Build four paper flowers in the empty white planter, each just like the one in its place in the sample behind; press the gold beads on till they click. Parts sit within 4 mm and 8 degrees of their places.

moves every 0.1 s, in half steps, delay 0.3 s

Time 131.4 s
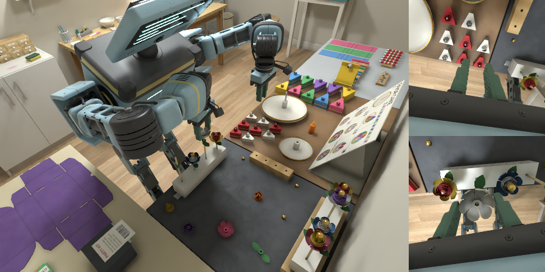C544 R488658417500600500450499413055e459589347 L547647456500600500438500422024e554604531

R500510500
R500518500
R500522500
R500524500
R500518500
R502512499
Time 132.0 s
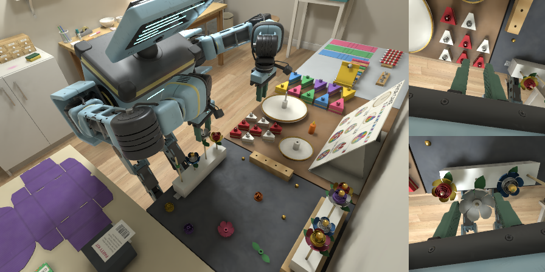C544 R488660417500600500450499413055e460590347 L547647456500600500438500422024e554604531

R502508499
R500504500500500500513
hold
hold
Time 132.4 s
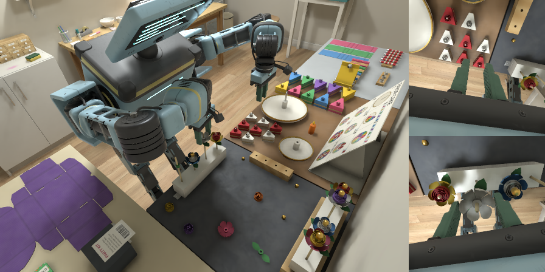C544 R488664417500600500450500413055e461593347 L547647456500600500438500422024e554604531

hold
hold
hold
R500484500
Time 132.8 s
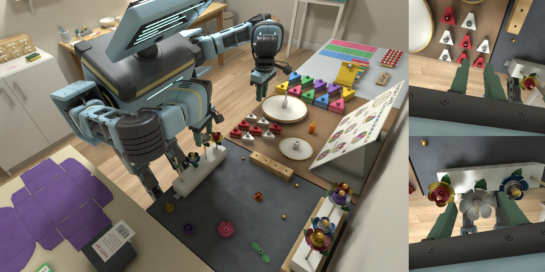C544 R488665417500600500450500413068e461593347 L547647456500600500438500422024e554604531

R500466500
R502456496500504500500
R507456487500506500500
R520480461499508498500
R534508434499510498500e471504467
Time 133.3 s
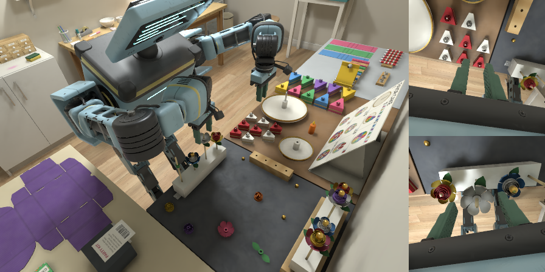C544 R488660417500600500450500414068e460591347 L547647456500600500438500422024e554604531

R540532416499510498500
R544544411499510498460
R545550410499512498500
R547548411499512498500
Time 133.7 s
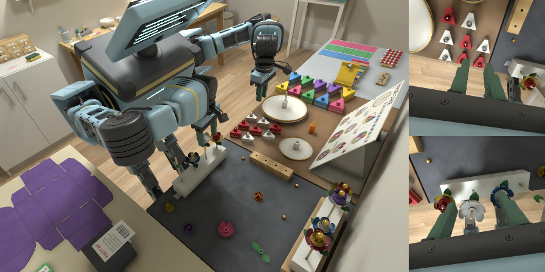C544 R494658407500600499444499417068e455590343 L547647456500600500438500422024e553604531

R545550412499510498500
R544550411497510497500e486528483
R544550408497510497500e489526486
R545548410497512497500
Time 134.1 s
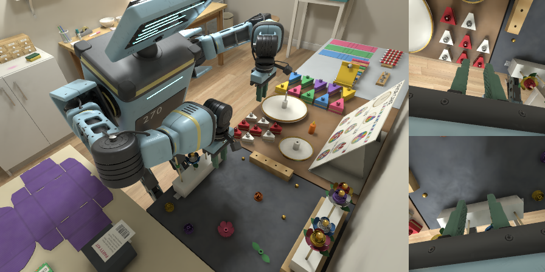C544 R504669387501600499437499422029e450598335 L547647456500600500438500422024e553604531

R545548412499512498500
R545548410499510498500
R544550411497510497500
R545548412497510497500
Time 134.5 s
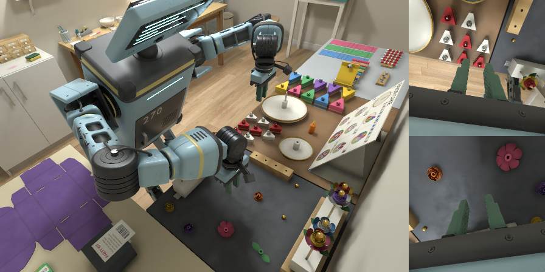C544 R514680367502600497431499428028e447605332 L547647456500600500438500422024e554604531

R545548412499510498500
R545548412499512498500
R541544423497512497500
R537536437499510496500
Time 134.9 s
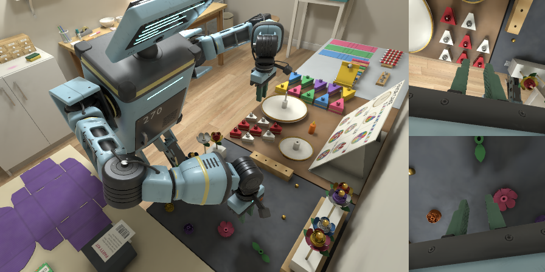C544 R524691347503600496425499433028e449613332 L547647456500600500438500422024e554604531

R526524456497508497500
R516514475499506498500
R508506488
hold
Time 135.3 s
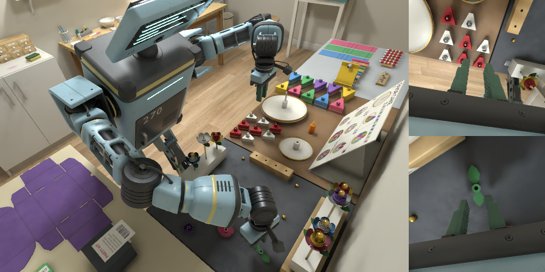C544 R532700330504600495420500440028e455623337 L547647456500600500438500422024e554604531

hold
hold
R501514502500504500497
R500526500500506500496
R498530501500504500497
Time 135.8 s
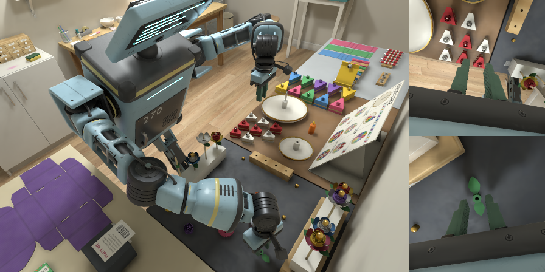C544 R533701328504600495419500441028e457625340 L547647456500600500438500422024e554604531

R500522500
R501514502500500500497
hold
R500500500500500500497
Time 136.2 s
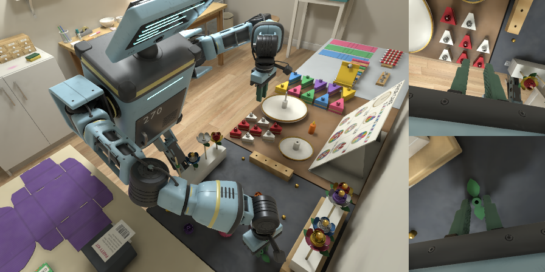C544 R533706328504600494417500444022e458627341 L547647456500600500438500422024e554604531

hold
R500500500500500500497
R500500500
hold
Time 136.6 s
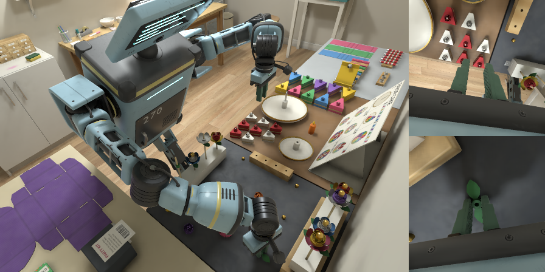C544 R533707328504600495417500444016e459629342 L547647456500600500438500422024e554604531

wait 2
R498486501
R495470504
R479452519499502498500e476454468
R462442539e455442454
R446440551500502500500e447444453
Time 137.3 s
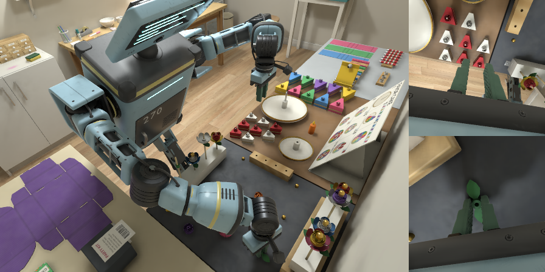C544 R533706329504600494417500444015e458628341 L547647456500600500438500422024e554604531

R438448560501502502500
R436450564501502502500
R435452565501502502500
R433454564
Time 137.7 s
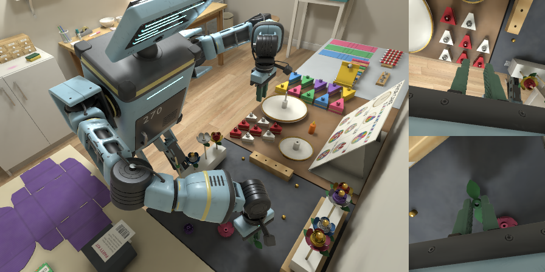C544 R526695336505600494417500445015e450617333 L547647456500600500438500422024e554604531

R433454564500502500500
R435452565e467462488
R435452565501502502500e475458494
R435454565
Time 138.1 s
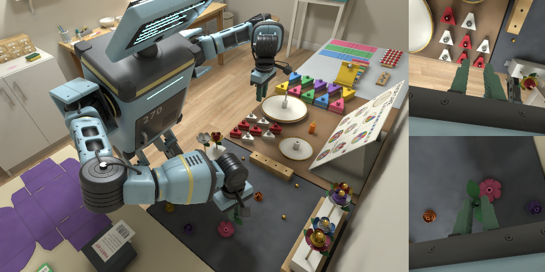C544 R511684350504600494416500446015e439608326 L547647456500600500438500422024e554604531

R435454565501502502500
R435452563501504502500
R435452563
R435454565e493462508
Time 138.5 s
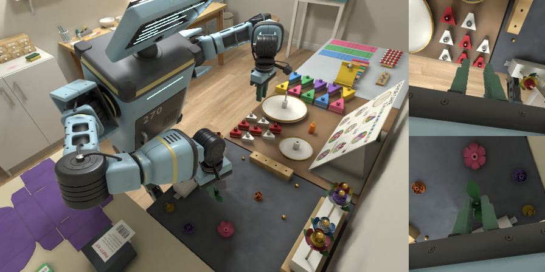C544 R497673364504600494415500447015e433600324 L547647456500600500438500422024e554604531

R438456563500502500500
R446460557
R454470548501502502500
R469476532501502502500
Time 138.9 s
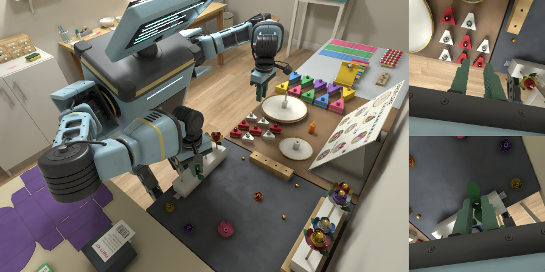C544 R482663378504600494414500448015e430592325 L547647456500600500438500422024e553604531

R481486518
R491494508
hold
hold
